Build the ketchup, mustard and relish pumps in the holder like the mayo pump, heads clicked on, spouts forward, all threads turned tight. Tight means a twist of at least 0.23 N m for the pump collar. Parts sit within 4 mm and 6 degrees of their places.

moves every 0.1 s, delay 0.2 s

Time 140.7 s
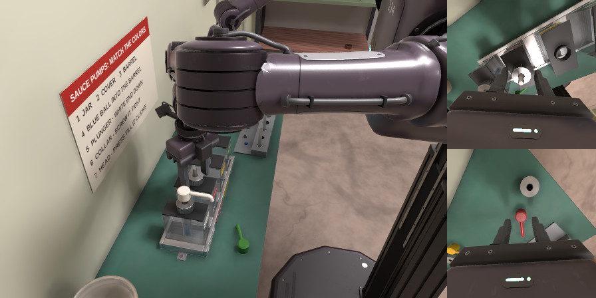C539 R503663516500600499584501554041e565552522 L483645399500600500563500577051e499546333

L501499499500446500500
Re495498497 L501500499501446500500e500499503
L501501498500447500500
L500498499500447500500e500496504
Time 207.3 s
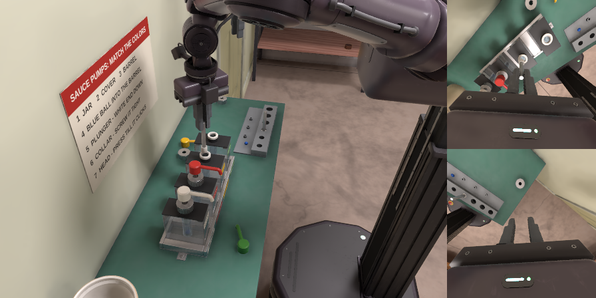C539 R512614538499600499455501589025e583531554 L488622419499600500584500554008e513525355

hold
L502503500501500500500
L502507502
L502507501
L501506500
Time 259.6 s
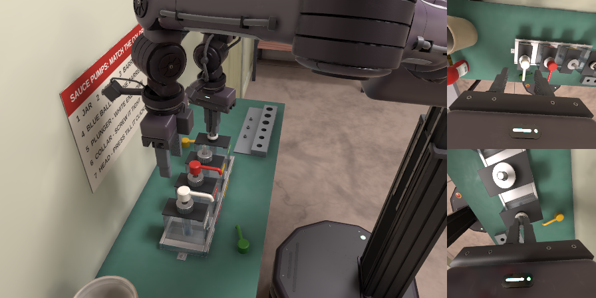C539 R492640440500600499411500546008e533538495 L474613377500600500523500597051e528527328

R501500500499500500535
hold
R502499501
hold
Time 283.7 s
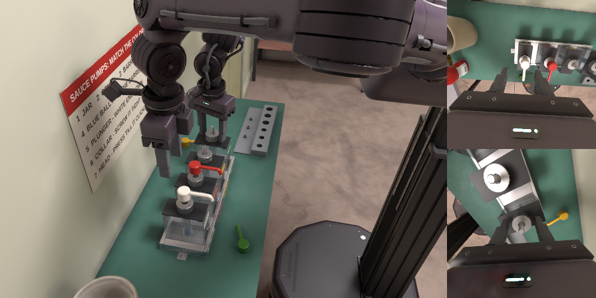C539 R492645440500600500412500547051e533534489 L474614377500600500523500597051e528526328

R501499501500448501500e499504500
R501499501500448501500e500499496
R501499501500450500500
R502499500500458500500
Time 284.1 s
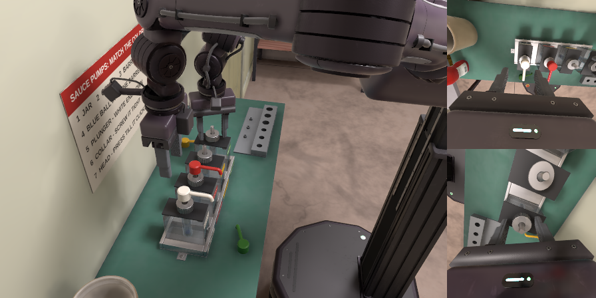C539 R492645440500600500405499470051e533534490 L474613377500600500523500597051e528526328

R501499500500467500500
R501499501500481500500
hold
hold
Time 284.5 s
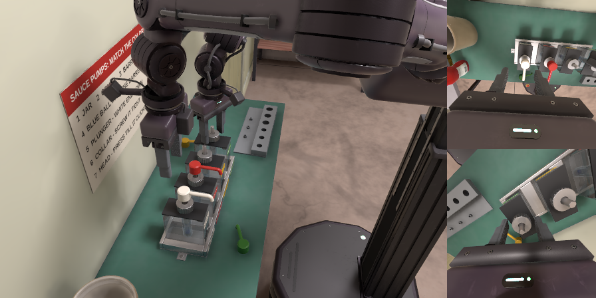C539 R492645440500600500437500422051e534530486 L474613377500600500523500597051e528526328

hold
hold
R502500501
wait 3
R502499501500500500480
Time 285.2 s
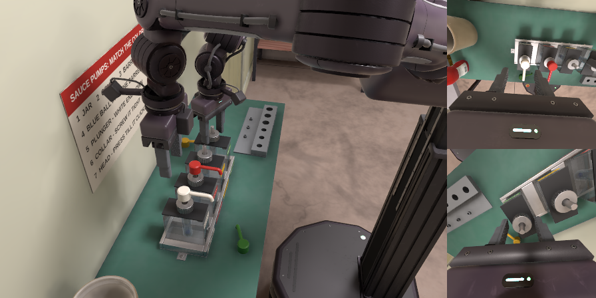C539 R492645440500600500438500421051e534529486 L474613377500600500523500597051e528526328

hold
hold
hold
hold
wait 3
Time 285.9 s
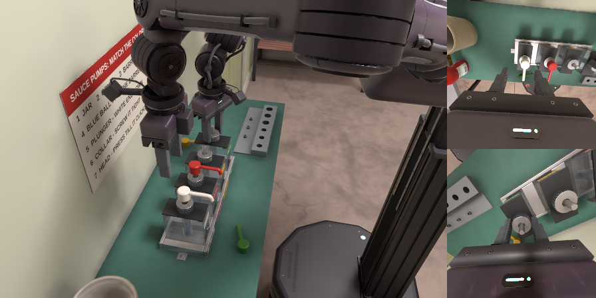C539 R492645440500600500438500421037e534529486 L474613377500600500523500597051e528526328

R501499500500507500494
R501499500500519500500
R501500501500533500500
R501500502500544500500
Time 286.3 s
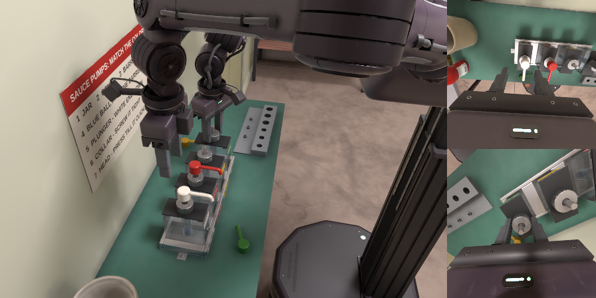C539 R492645440500600500432500427036e534530487 L474613377500600500523500597051e528526328

R501500502500549500500
R501500501500551500500
R501500501500552500500
R502500501500551500500
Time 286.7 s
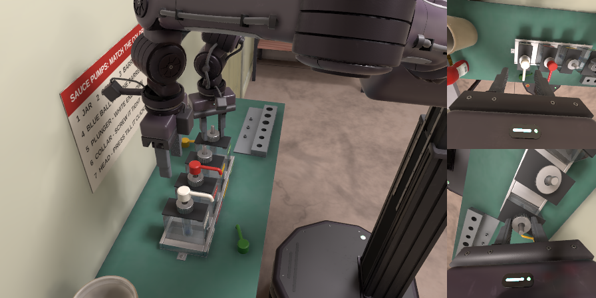C539 R492645440500600500403500475036e533535491 L474613377500600500523500597051e528526328

R502499501500551501500
R502500501500551500500
R501500501500551500500
R501500501500551500500
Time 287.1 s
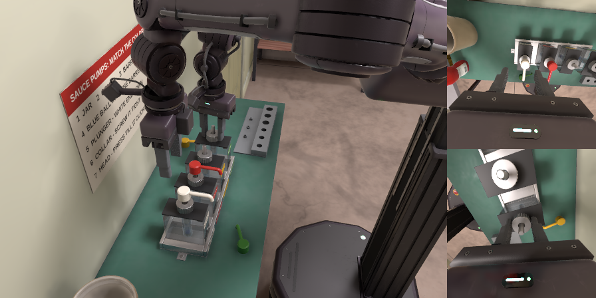C539 R492645440500600500419500559036e532544496 L474613377500600500523500597051e528526328

R502500501500551500500e500510500
R502500501500551500500e500504498
R502500500500551500500e500501496
R502500500500552500500e500503496
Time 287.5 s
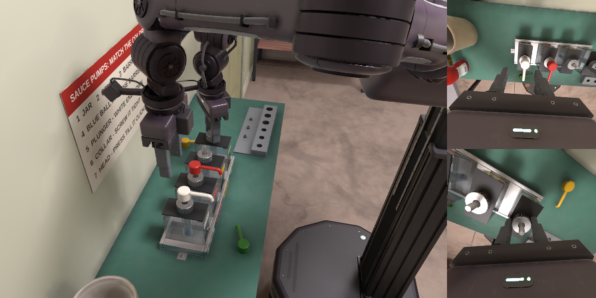C539 R492645440500600500475500597036e532548497 L474613377500600500523500597051e528526328

R502500500500552500500e500503497
R502500501500551500500e500501497
R502500501500551500500e500502497
R502500500500551500500e499499497
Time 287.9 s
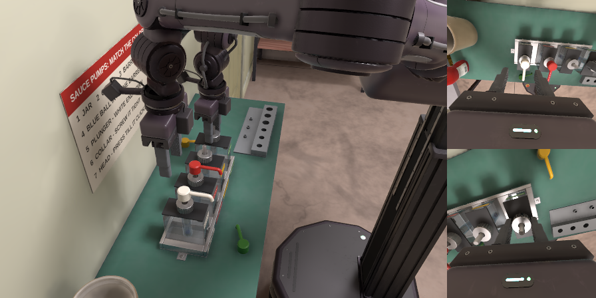C539 R492645440500600500559501581036e532548497 L474613377500600500523500597051e528527328

R501500500500552499500e499500495
R501500500499552499500e500502497
R502500500500551500500e499502499
R502500501500551500500e500503498
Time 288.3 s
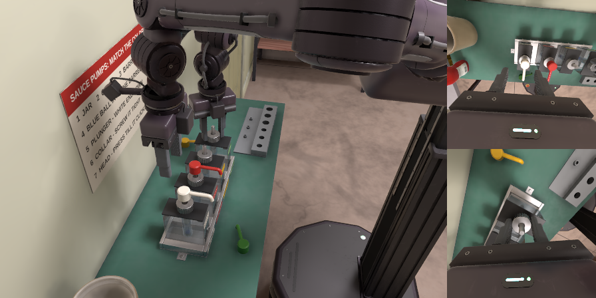C539 R492645440500600500597500526036e532548497 L474613377500600500523500597051e528526328

R501500501500552500500e499500498
R501500501500552499500e499502497
R501500501499551500500e500502498
R501500501499551500500 Le497501503
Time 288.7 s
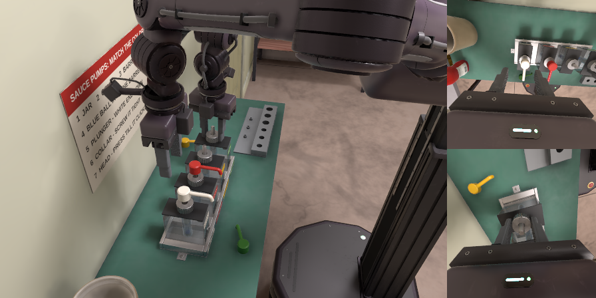C539 R492645440499600500587501450036e532548497 L474613377500600500523500597051e528526328

R501500501499547500500e500503498 Le499504502
R502500500500538499500e499497495
R501500500500526499500
R501500501500514500500
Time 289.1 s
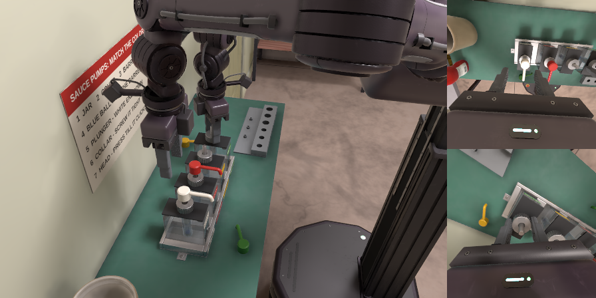C539 R492645440499600500529500404036e532550498 L475614377500600500523500597051e528527328

hold
hold
R502500501500502500515 L502499501500500500490
hold
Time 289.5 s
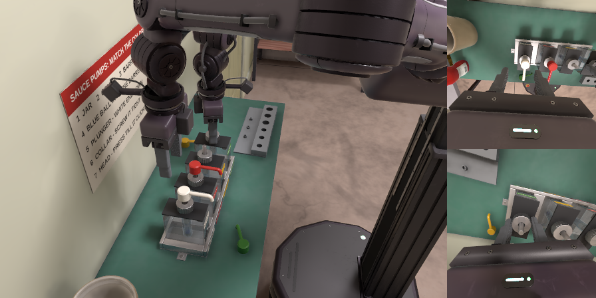C539 R492645440500600500507500400036e532549497 L474613377500600500523500597051e528526328

L501499501
hold
hold
hold
R501497500
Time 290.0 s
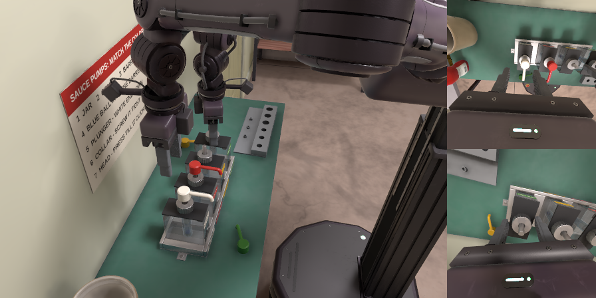C539 R492646440500600500506500400051e532550497 L474613377500600500523500597041e528526328

R501492501 L504500500499497500500
R501486501499499500500 L506501500499493500500
R502476502499498500500e501484501 L509501500500487500500
R502468505500497500500e503472502 L512502499500482500500
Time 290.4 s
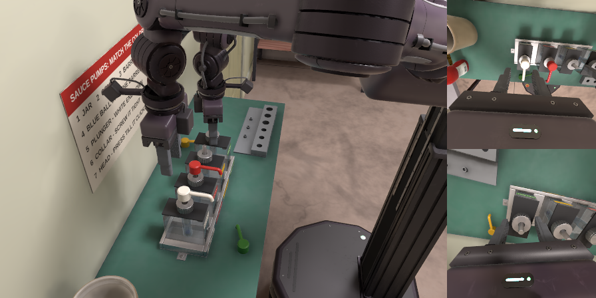C539 R492644440500600500506500400051e532549497 L475614377500600500521500598041e528526328

R503466510500492501500e505471507 L515504498500477501500
R505468515500487500500e507474512 L518505498500472500500
R505474521500481500500e509472513 L520505499500468500500
R506483527500476500500e511474515 L522506499500465500500
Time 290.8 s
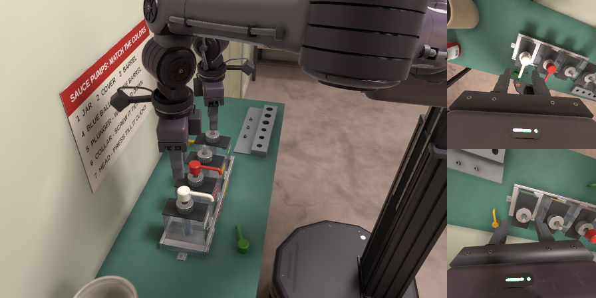C539 R493632442499600500513500401051e534539500 L479615376500600500495500600041e530529325

R507488533500471500500e512480520 L522506498500464500500
R508491537501467500500e513484523 L522506497500464500500
R508494539500465500500e514490526 L522507497500464500500
R509495540500464500500e516491527 L522508498500464500500
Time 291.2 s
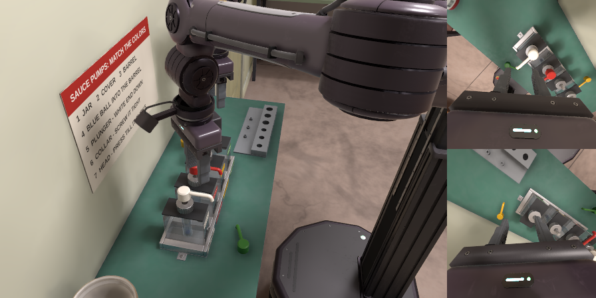C539 R495623453500600499547500411051e539528509 L488618375500600500446500584041e534533320

R509495540500463500500 L522509498500464500500
R508494540501463500500 L522510498500465500500
R508494539501464500500 L521513498500465500500
R508495539500464500500 L520518498500466500500
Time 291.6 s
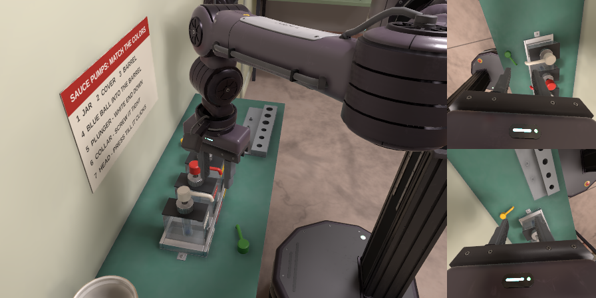C539 R499621473500600499589500455051e549521524 L498622373500600500407500537041e540539314

R508495540500463500500 L519524498500470500500
R508495540500463500500e520500522 L517531498500473500500e501507498
R508494540500463500500e519505523 L514540499500477500500
R509495540501464500500e519508523 L511545499500482500500e493514503
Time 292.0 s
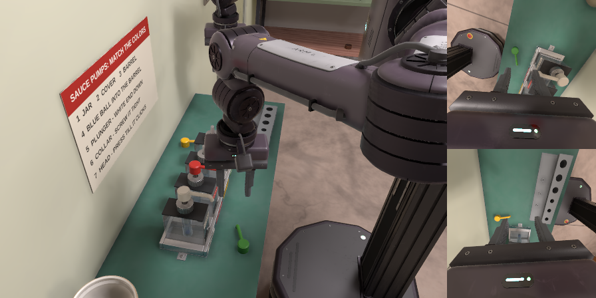C539 R501619488500600499600500502051e556518531 L506630372500600500400500495041e543543312

R508495540501463501500e520504519 L508545499500488500500e492520503
R508495539500463500500e520501515 L505541499500493500500e492519504
R508494537500465500500e519504515 L503533500e492515505
R508495535501468500500e516505513 L501525500
